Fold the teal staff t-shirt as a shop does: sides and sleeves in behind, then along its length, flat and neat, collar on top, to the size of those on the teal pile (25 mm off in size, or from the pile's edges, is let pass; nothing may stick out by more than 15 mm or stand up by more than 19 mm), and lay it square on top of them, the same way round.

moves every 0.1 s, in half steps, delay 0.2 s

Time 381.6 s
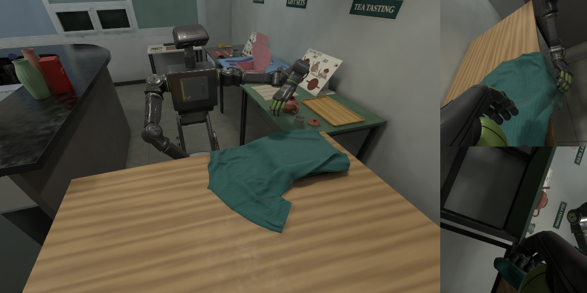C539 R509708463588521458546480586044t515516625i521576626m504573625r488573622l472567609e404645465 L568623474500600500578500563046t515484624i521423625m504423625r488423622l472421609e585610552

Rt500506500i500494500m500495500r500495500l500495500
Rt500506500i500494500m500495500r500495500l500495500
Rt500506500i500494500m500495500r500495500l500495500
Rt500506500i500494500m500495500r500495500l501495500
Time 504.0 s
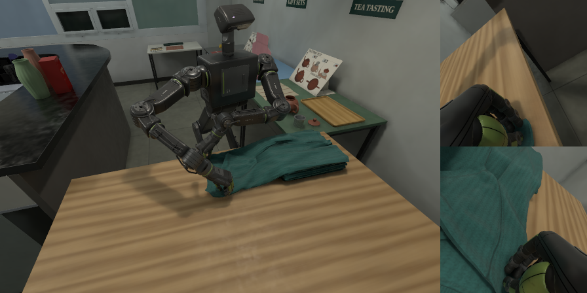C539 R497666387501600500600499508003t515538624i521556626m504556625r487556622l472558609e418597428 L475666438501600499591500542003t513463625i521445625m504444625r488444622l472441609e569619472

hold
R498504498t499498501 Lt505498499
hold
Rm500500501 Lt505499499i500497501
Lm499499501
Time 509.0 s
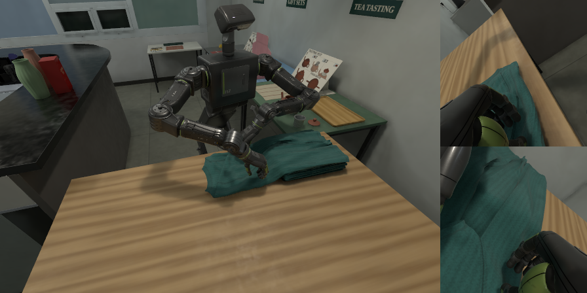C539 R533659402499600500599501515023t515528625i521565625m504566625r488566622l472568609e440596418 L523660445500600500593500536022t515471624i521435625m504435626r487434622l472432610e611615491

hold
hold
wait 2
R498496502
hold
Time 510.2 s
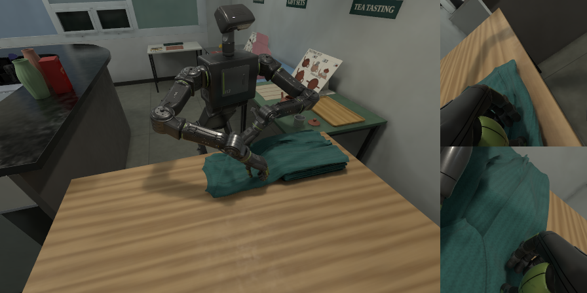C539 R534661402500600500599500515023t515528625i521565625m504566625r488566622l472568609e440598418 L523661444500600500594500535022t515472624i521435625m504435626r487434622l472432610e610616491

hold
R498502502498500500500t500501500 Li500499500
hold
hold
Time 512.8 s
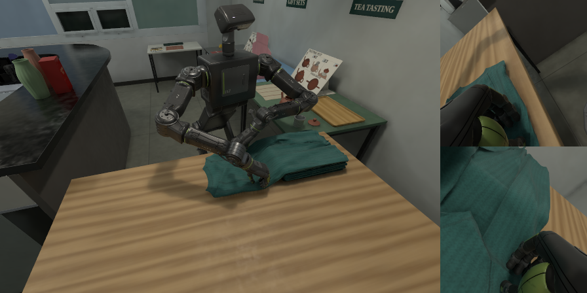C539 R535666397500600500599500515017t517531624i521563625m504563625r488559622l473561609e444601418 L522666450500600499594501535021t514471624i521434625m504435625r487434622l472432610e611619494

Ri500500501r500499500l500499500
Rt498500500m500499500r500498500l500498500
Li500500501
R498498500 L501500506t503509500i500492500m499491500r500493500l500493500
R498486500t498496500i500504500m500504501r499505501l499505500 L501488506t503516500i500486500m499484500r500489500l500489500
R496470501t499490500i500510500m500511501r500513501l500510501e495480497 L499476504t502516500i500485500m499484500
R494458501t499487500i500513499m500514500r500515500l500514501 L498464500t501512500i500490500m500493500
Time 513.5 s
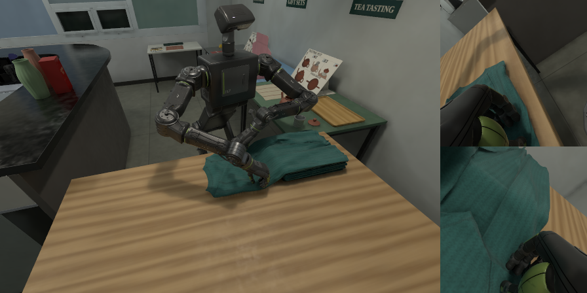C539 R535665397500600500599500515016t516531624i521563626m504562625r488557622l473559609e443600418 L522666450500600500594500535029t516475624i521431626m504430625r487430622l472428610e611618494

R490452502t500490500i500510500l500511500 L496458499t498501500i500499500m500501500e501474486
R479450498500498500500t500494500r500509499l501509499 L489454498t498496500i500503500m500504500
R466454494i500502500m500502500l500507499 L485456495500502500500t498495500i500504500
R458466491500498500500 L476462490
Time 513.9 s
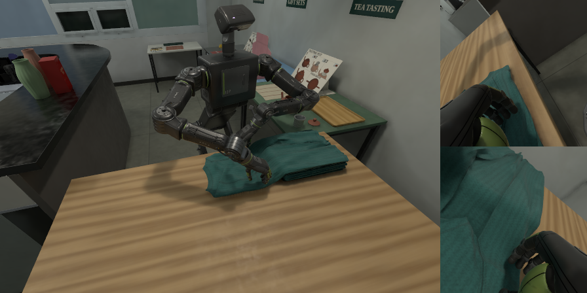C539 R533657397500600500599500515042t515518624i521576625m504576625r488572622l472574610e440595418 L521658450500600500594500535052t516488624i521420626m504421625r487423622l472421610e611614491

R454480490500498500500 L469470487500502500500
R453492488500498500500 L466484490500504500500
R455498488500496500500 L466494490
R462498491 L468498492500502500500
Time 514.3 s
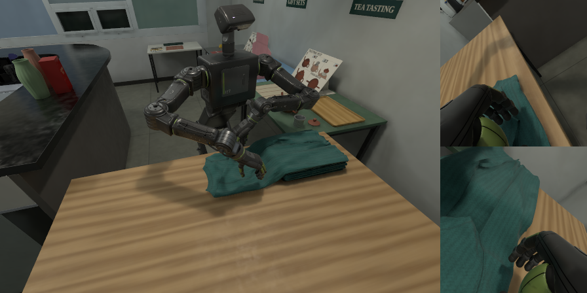C539 R524651394500600500599500516045t515517625i521577625m504577625r488577621l472579609e432593420 L515651447500600500594500533046t515484624i521423626m504423625r487423622l472421610e606611485

R470496491 L475498494
R483498497 L486498499
R496498501
hold
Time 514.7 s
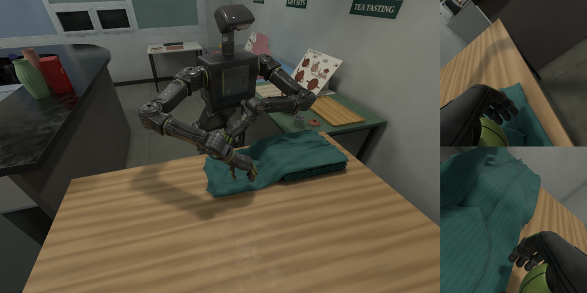C539 R516651391500600500598500518045t515517625i521577625m504577625r488577621l472579609e428594422 L509651445500600501595500532046t515484624i521423626m504423625r487423622l472421610e601611481

hold
R507506503500498500500 L500508502498504500500
R513514502500496500500 L498516502
R514522501500496500500e519506493 L498524502500504500500
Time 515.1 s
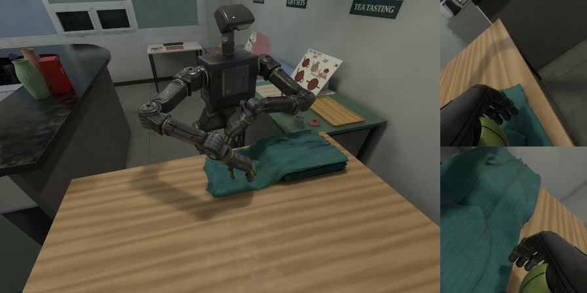C539 R516651391500600500598500518045t515517625i521577625m504577625r488577621l472579609e429594421 L509651445500600500595500532046t515484624i521423626m504423625r487423622l472421610e601611481

R514524501500496500500 L498526500500504500500
R513526502 L498530502
R511528502 L498530502
R508526501 L498526502
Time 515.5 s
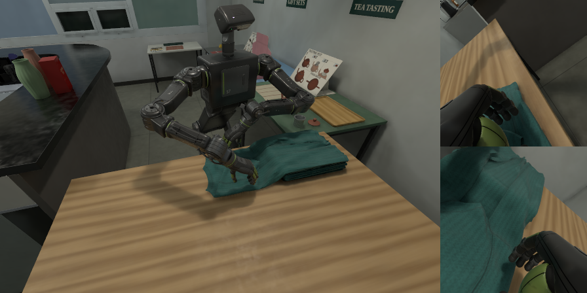C539 R519657391500600500598500521045t515517625i521577625m504577625r488577621l472579609e432596420 L508657444500600500596500529046t515484624i521423626m504423625r487423622l472421610e600615482

R505522503 L498520502
R502512502 L500512502
hold
hold
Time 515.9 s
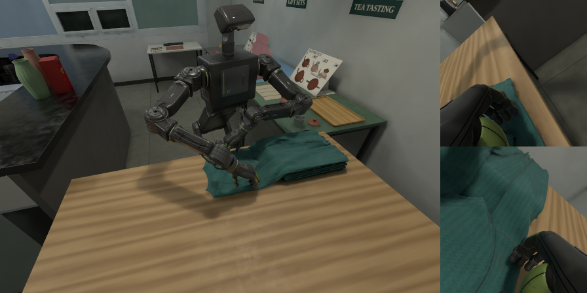C539 R520662391500600500598500521045t515517625i521577625m504577625r488577621l472579609e434599420 L508663445500600500596500529046t515484624i521423626m504423625r487423622l472421610e599617483

hold
R500512502 L501512504
R500526502 L500526502
R501520504 L500520502
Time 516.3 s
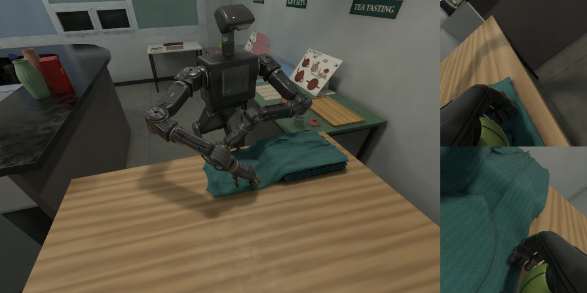C539 R520664391501600500598499521045t515517625i521577625m504577625r488577621l472579609e434599420 L508664445500600500596500529046t515484624i521423626m504423625r487423622l472421610e599618483

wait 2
L502504502t500499500
Rt500501500
Rt500503500i500499501m500500501r500499500l500499500 Li501501500m501501501r500501500
Rt500506500i500495500m500496500r500495500l500495500 L505504503t500495500i500505500m500505500r500505500l500504500
R503504504m500495500 L507504503
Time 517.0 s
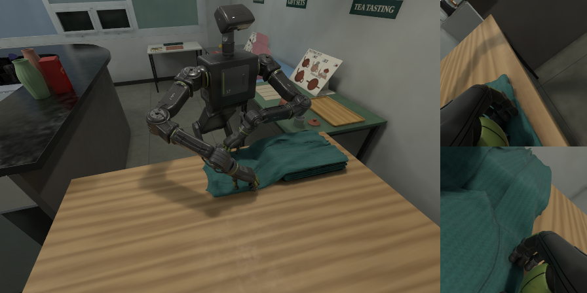C539 R520666391501600500598499521045t515517624i521576625m504577625r488577621l472579609e434601420 L508666445500600500596501529045t515484624i521424625m504424625r487423622l472421610e599619484

R505504505t500505500i500493500m500495500r500495500l500495500 L507504503t500495500i500505500m500505500r500505500
R507504505t500505500m500495500r500495500l500495500 L509504503t500495500i500506500m500505500r500505500l500504500
Rt500505500i500494500m500495500l500495500 L509504504i500506500m500505500r500505500l500504500
R505504503t500506500i500493500m500495500r500495500l500495500 L509504504t500495500i500506500m500505500r500505500l500504500
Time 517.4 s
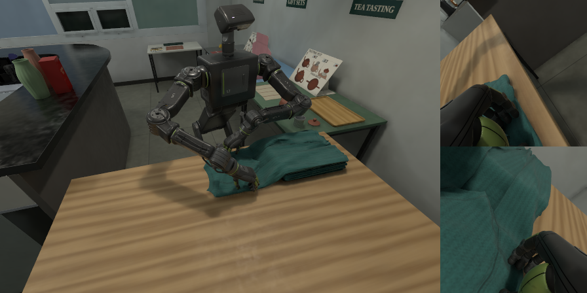C539 R521666391501600500598499521035t515521625i521570626m504571625r488571621l472573609e435601420 L508666445499600500596501529036t515480625i521429626m504429625r487430622l472425610e600619484

R505504505t500506499i500493499m500495500r500495500l500495500 L509504504t500495500i500507500m500505500r500505500l500504500
R505504505t500506499i500493499m500495500l500495500 L509504504t500494500i500507500m500505500r500505500l500505500
R505504505t500506500i500494500m500495500r500495500l501494500 L511504504t500494500i500508500m500505500r500505500l500505500
R505504503i500495500m500495500r500495500l501494500 L511504504t500494500i500509499m500505500r500505500l500506500
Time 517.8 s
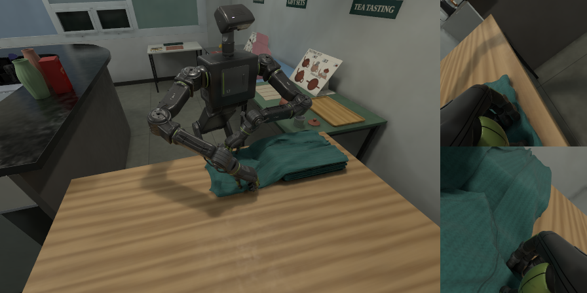C539 R522666392501600500598499521023t515526624i521563625m504564625r488565621l472566609e436601420 L509666445499600500596501529026t515476625i521434626m504434625r487436622l472431610e601619485

R505504503t500505500i500495500m500495500r500495500l500494500 L509506504t500493500i500509499m500506500r500505500l500506500
R505504505t500507499i500494499m500495500r500495500l500495500 L509506504t500493500i500509499m500506500r500506500l500506500
R505504505t500508499i500494500m500495500r500495500l500494500 L509506504t500493499i500503499m500506500r500506500l500506500
R507504505i500494500m500495500r500495500l500494500 L509506504t500492499m500506500r500506500l500506500
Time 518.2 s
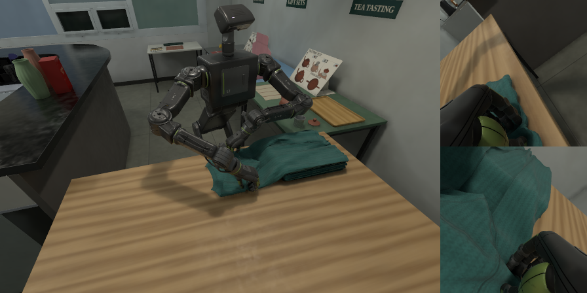C539 R524666392501600500598499521014t515529625i521558626m504559625r488559621l472559609e437601419 L511666445499600500596501529015t515471625i521441627m504441626r487442622l472438610e602619486

Rt501502500i500494500m500495500r500495500l500494500 L509506504t500492499m500506500r500506500l501506500
R503504504i500493499m500495500r500495500l500494500 Lt500497499m500507499r500506500l501506500
Ri500493498m500494499r500495500 L507506503m501507499r500505499l500506499
Rt500503499m500494499r500495500 Lt501490497i499506498m501504498r500501499l500503499
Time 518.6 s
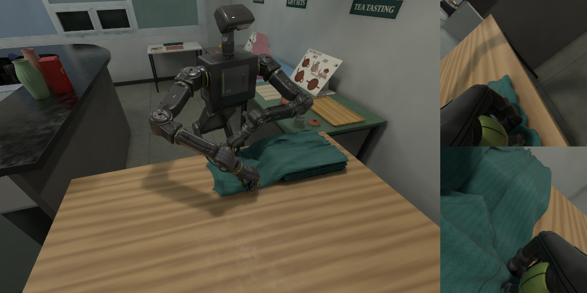C539 R525666392501600500598499521009t515529625i522552626m504554626r488552622l472551610e438601419 L512666446499600500596501529009t515467625i521440626m503446627r487450622l473446610e602619486

Rt500506499i499498499m500498499r500496500 Lt502480494i499510497m501505497
Rt501517496i499493498m500497498 Lt503471490i499514495m500507496
Rt502526492i498488495m500495497 Lt503473489i499514495m500508496
Rt503531488i498484493m501493496 Lt503474489
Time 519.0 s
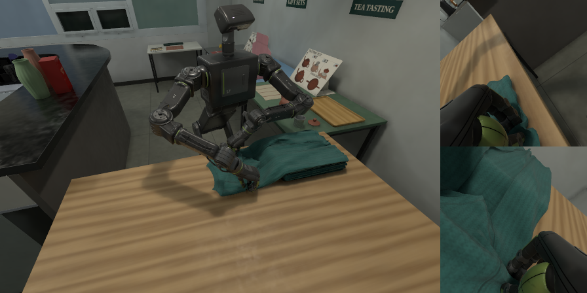C539 R525666392501600500598499521006t515530625i521550626m504551626r487547622l472549610e438601419 L512666446499600500596501529003t515463624i521444625m504447626r487451621l472449609e602619486

Lr500501500
R500504502m501492496 Li500513495
Lm502509496l500501500
Ri499483493
R500502502t504529489 L504502501t504474489
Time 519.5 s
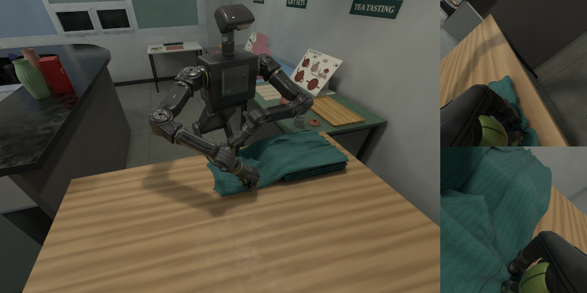C539 R525666392501600500598499521003t514533625i520551626m504551625r488547622l472549610e438601419 L512666446499600500596501529002t514462624i521445625m503446626r487451622l472449609e602619486

R500492502 L503494504m500510495
R500482502t503530488m500491496 L501484504
R500472502e499482496 L501474504
R500466502i496484493m501491496 L499466504
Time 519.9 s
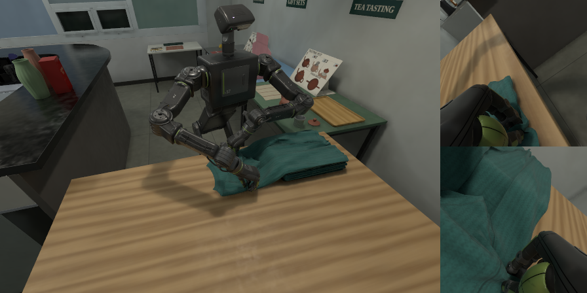C539 R525664392500600500598500521003t515533625i523550625m504551626r487547622l472549610e437600419 L512665446500600500596500529001t514461624i521445625m504446626r487451622l472450609e603618486

R500462502 L499462504e502476489
R500462502 L499462504
R502464502 L501464504
R502466502 L501466504
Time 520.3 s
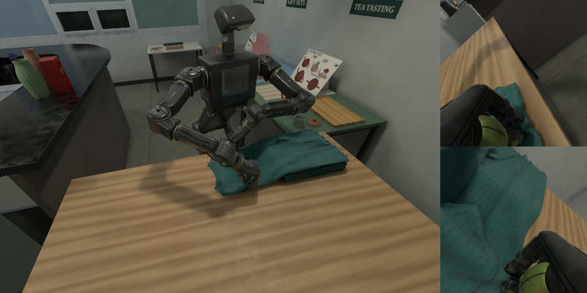C539 R525657392501600500598499521002t515533625i524549625m504551626r487547622l472549610e436596419 L512657446500600500596500529001t514461624i521445625m503446626r487451622l472450609e603614484

R502470502i495485493 L501472504
R502478502 L501478504
R500488502
R500494502
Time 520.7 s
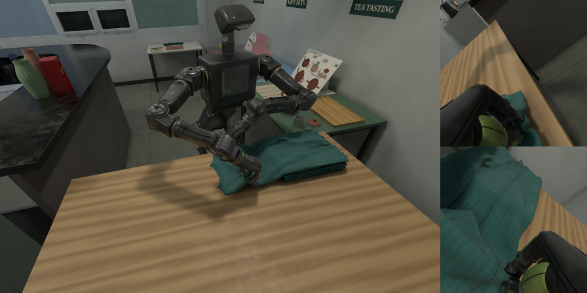C539 R525651392500600500598500521002t514533625i522549625m504551626r487547622l472549610e436594419 L512651446500600500596500529001t515461624i521445625m503446626r487451622l472450609e604611483

Ri498483492 L500498502
hold
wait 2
R503486504 L503486504
R505472505 L505474503
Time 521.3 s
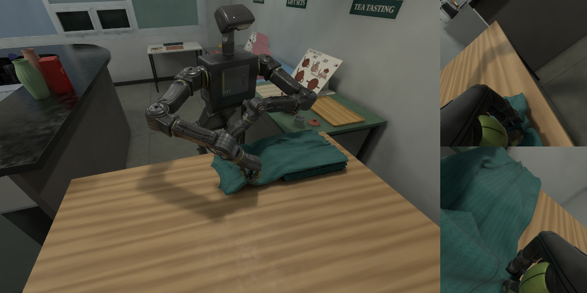C539 R525651392500600500598500521002t514533625i520551626m504551626r487547622l472549610e436594419 L512651446500600500596500529001t515461624i521445625m503446626r487451622l472450609e603611483

R509464504 L507466505
R509462504500502500500 L509460506500498500500
R513458506 L511458506
R515454505500502498500e506476497 L515458505500498500500
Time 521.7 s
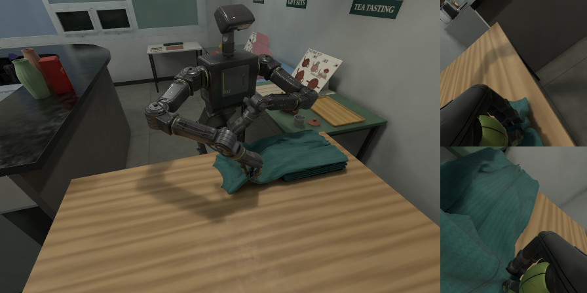C539 R526645392500600500598500521002t514533625i520551626m504551626r487547622l472549610e436591418 L513645446500600500596500529001t515461624i521444625m503446626r487451622l472450609e605607482

R518454507500502498500 L518456507500496500500
R520454509500504498500 L520454509
R524454510 L522454508500498500500
R528454509502502498500 L526456510500496500500
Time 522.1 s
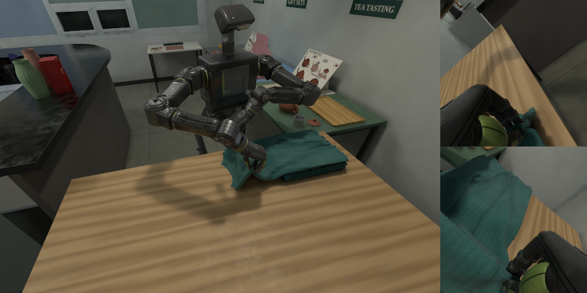C539 R529636393502600500598498519002t514533625i520551626m504551626r487547622l472549610e438587417 L516636447500600500595500531001t514461624i521444625m503446626r487451622l472450609e608602483

R534454510502504498500 L532454510
R539454511 L537454514500496500500
R541458513500502498500 L541458515502496500500
R543462515499502496500 L543464515502496500500
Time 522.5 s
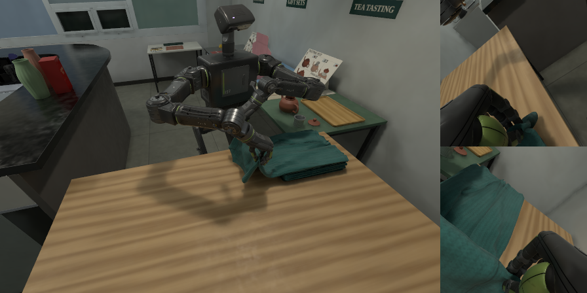C539 R536627395503600501599497517002t514533625i520551626m504551626r487547622l472549610e443583416 L522626449500600500594500533001t514461624i521444625m503446626r487451622l472450609e613597486

R543468513499502496500 L543468515500496500500e530480529
R545472512499502496500 L543474515500496500500
R545478514499504496500 L543478513500496500500
R543482515 L543482513500496500500
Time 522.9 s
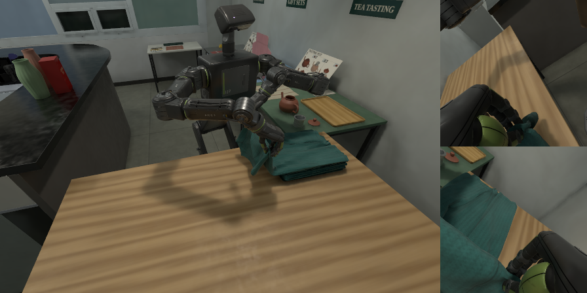C539 R545619397505600501599495515002t514533625i520551626m504551626r487547622l472549610e450580415 L532619451500600500593500537001t514461624i521444625m503446626r487451622l472450609e619593493

R543482513501502496500e536490498 L543484513500496498500
R541486513501502496500e536488498 L541488515
R539488513499502496500 L539490513500498500500
R537490512499502496500 L537490512500496500500
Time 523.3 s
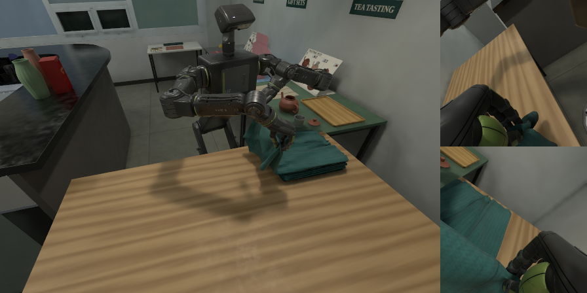C539 R555616400508600501599492513002t514533625i520551626m504551626r487547622l472549610e457578415 L541616454500600500592500539001t514461624i521444625m503446626r487451622l472450609e625592500

R532496510 L532496510
R526496510500502498500 L526496510502498500500
R513498506 L515496505
hold
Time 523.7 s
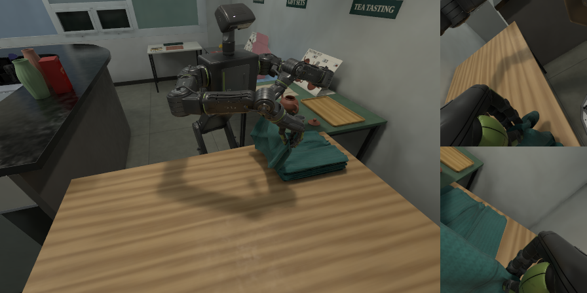C539 R563614402510600501599490512002t514533625i520551626m504551626r487547622l472549610e463577415 L549614456500600500591500541001t514461624i521444625m503446626r487451622l472450609e628592506

hold
hold
hold
hold
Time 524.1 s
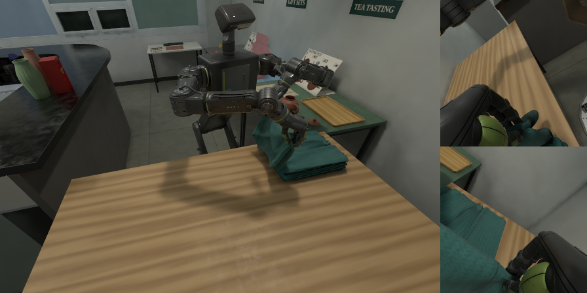C539 R564614402510599501599490511002t514533625i520551626m504551626r487547622l472549610e463577415 L551614456500600501591500541001t514461624i521444625m503446626r487451622l472450609e629592507

L496500503
L496500503498500500500
hold
hold
hold
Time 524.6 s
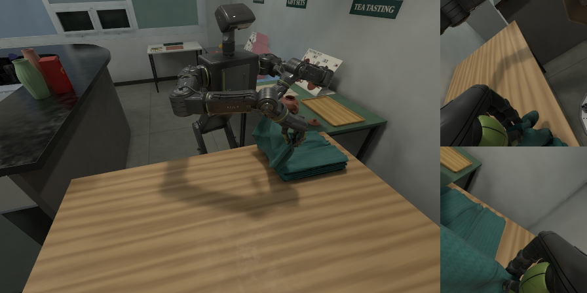C539 R564614402510599501599490511002t514533625i520551626m504551626r487547622l472549610e463577415 L550614456500600500591500541001t514461624i521444625m503446626r487451622l472450609e629592507

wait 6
R509500504 L511500504
R524502508500500498500 L524502508500498500500
R535506512 L535506512500498502500
R539510513502502498500 L539510513
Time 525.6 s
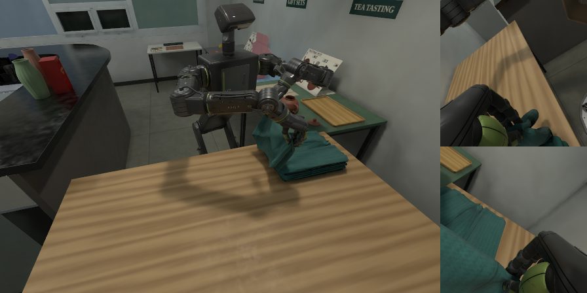C539 R567615403511599501599489511002t514533625i520551626m504551626r487547622l472549610e465578415 L553615457500600500591500542001t514461624i521444625m503446626r487451622l472450609e630593509

R541514513501502496500 L543514513498498502500
R543516513499502496500e538504505 L543516513498498502500
R541518513499502496500 L541520515498498502500e515512552
R539520511499502496500 L541522515499498504500e514506554
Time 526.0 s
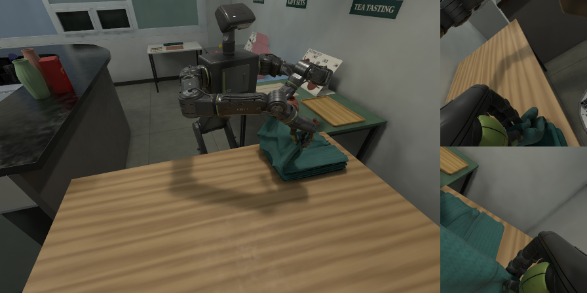C539 R576618405513599502599487510002t514534625i520551626m504551626r487547622l472549610e473579415 L562618459498600499590502543001t514461624i521444625m503446626r487451622l472450609e633596520

R537524512499502496500 L539524511499500504500e511508551
R534530510499502496500 L534528510499500504500e506518544
R532530508499502496500 L530528509497498505500e503516542
R526530508 L528530509497498505500e503510542
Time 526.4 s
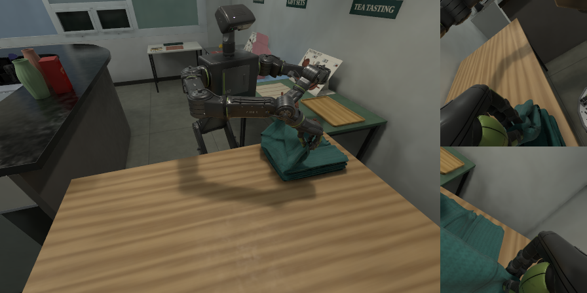C539 R585624408515599501598485509002t513534625i520551626m504551626r487547622l472549610e480582417 L571624462494600498590506544001t514461624i521444625m503446626r487451622l472450609e636598531

R519528507500502498500 L522528508499498504500
R515522505 L515522505498498502500
R507512503500500498500 L507512503
L500502502500500500500
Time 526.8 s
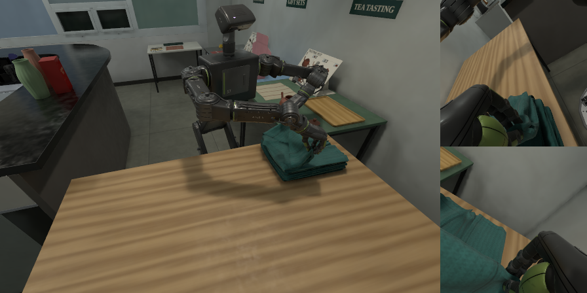C539 R591631409517599501598483508002t513534625i520551626m504551626r487547622l472549610e485585418 L577631463491600496589510545001t514461624i521444625m503446626r487451622l472450609e636600539

hold
hold
hold
hold
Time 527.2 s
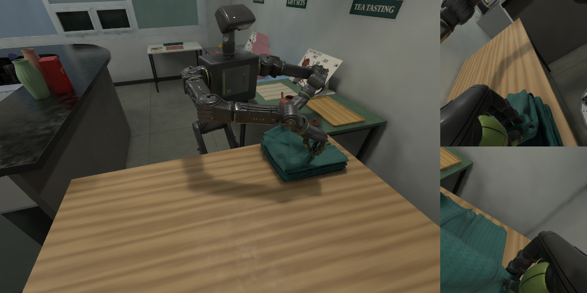C539 R591631409517599501598483508002t513534625i520551626m504551626r487547622l472549610e485586418 L577631463491599496589510545001t514461624i521444625m503446626r487451622l472450609e636600539

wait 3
R503504504 L503504504498500502500
R509512504 L509512504497500505500
R513518506500500502500 L515518505495500507500
R514520508501500504500 L517522505496500509500
R514524508501500504500 L517524505496500511500
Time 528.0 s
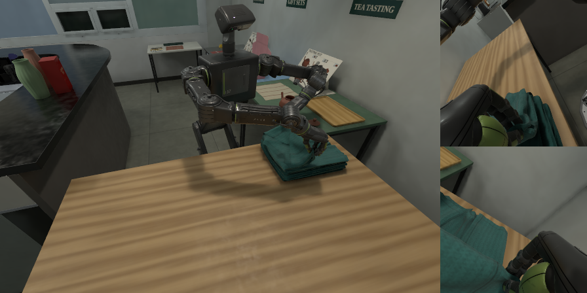C539 R593633410517599501598483508002t513534625i520551626m504551626r487547622l472549610e488587419 L579633463488599494589513545001t514461624i521444625m503446626r487451622l472450609e636601543

R515526505499500504500 L515524505494500511500
R513524506499500506500 L515524503494500511500
R511522506499500506500 L515524503494500511500
R509520504499500506500 L511522504494500511500
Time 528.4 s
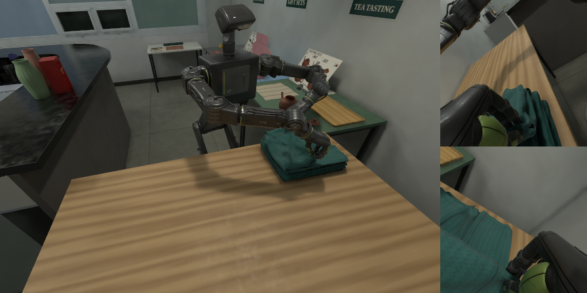C539 R597639411513599501599487508002t513534625i520551626m504551626r487547622l472549610e493590422 L583639464480598490587522544001t514461624i521444625m503446626r487451622l472450609e636603549

R507518505499500504500 L509518503496500509500
R503508504 L502508502497500505500
hold
R496496501500500500500
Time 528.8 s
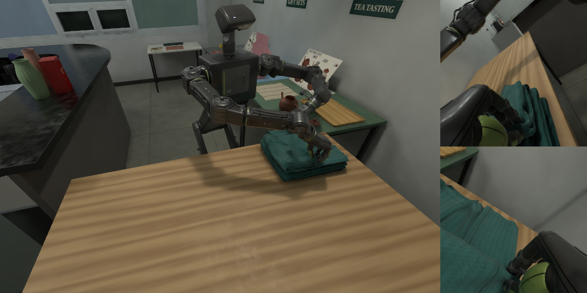C539 R599644412509600501599491508002t513534625i520551626m504551626r487547622l472549610e497591424 L585644465473595486585531543001t514461624i521444625m503446626r487451622l472450609e635604552

L498498500
hold
hold
hold
